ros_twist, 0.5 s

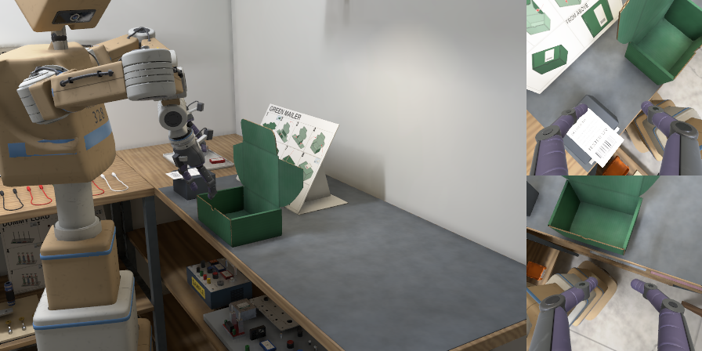R 348 -172 182, 25 30 -92, 60 -80 -9, 48, tips 0 -33 146, 0 32 146. L 356 257 170, 35 -23 -91, -43 -90 6, 79, tips 0 48 146, 0 -47 147. Base. Camera 300 -1567 659, 14 94 -30, 99 -15 -2

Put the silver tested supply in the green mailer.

right_twist: {linear: {x: 0.000, y: 0.002, z: 0.000}, angular: {x: 0.00, y: 0.00, z: 0.00}}
right_gripper: {position: 0.049}
right_thumb: {thumb_x: 0.000, thumb_y: 0.000, thumb_z: 0.000}
right_index: {index_x: 0.000, index_y: 0.000, index_z: 0.000}
left_twist: {linear: {x: 0.013, y: 0.291, z: -0.049}, angular: {x: 0.09, y: -0.19, z: 0.78}}
left_gripper: {position: 0.082}
left_thumb: {thumb_x: 0.000, thumb_y: 0.000, thumb_z: 0.000}
left_index: {index_x: 0.000, index_y: 0.000, index_z: 0.000}
cmd_vel: {linear: {x: 0.000, y: 0.000}, angular: {z: 0.000}}
